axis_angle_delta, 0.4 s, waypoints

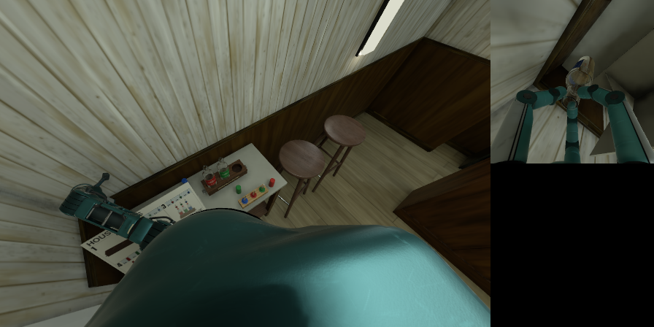R 517 432 1048, 11 28 -95, -93 -31 -20, 21, tips 0 -19 151, 16 9 150, -17 10 151. Base. Camera 93 -26 1715, 47 -22 -85, -41 -91 0

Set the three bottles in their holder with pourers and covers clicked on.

position: 1.6 -8.4 3.3; rotation: -0.03 0.01 -1.00 12.7; gripper: 0.6; thumb: 0.0 1.6 -0.8; index: -2.1 -1.3 -1.4; middle: 2.3 -1.3 -1.5
base: 0.0 0.0 0.0
